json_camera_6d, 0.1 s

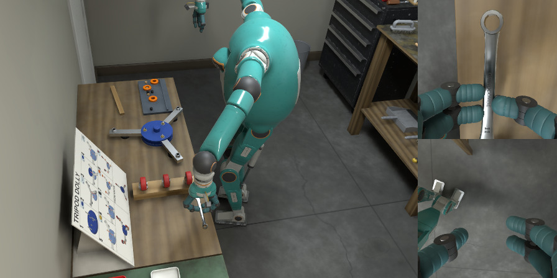R -51 -598 2163, -5 75 66, -35 -63 69, 40, tips 0 -29 145, 12 28 146, -12 28 146. L -27 247 1401, -6 74 67, -98 9 -19, 6, tips 0 13 129, 12 -10 131, -12 -10 131. Base. Camera 1187, 5 -75 -66
{"right": {"position": [-0.051, -0.598, 2.163], "rotation": [-0.934, 0.196, -0.298, -0.353, -0.628, 0.694], "gripper": 0.040, "thumb": [0.000, -0.029, 0.145], "index": [0.012, 0.028, 0.146], "middle": [-0.012, 0.028, 0.146]}, "left": {"position": [-0.027, 0.247, 1.401], "rotation": [0.201, 0.663, -0.721, -0.978, 0.093, -0.188], "gripper": 0.006, "thumb": [0.000, 0.013, 0.129], "index": [0.012, -0.010, 0.131], "middle": [-0.012, -0.010, 0.131]}, "base": [0.000, 0.000, 0.000]}

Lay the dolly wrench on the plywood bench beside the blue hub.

{"right": {"position": [-0.051, -0.598, 2.163], "rotation": [-0.934, 0.196, -0.298, -0.353, -0.628, 0.694], "gripper": 0.039, "thumb": [0.000, -0.029, 0.145], "index": [0.012, 0.027, 0.146], "middle": [-0.012, 0.028, 0.146]}, "left": {"position": [-0.026, 0.223, 1.381], "rotation": [0.201, 0.665, -0.719, -0.978, 0.099, -0.182], "gripper": 0.000, "thumb": [0.000, 0.007, 0.127], "index": [0.012, -0.006, 0.128], "middle": [-0.012, -0.004, 0.128]}, "base": [0.000, 0.000, 0.000]}
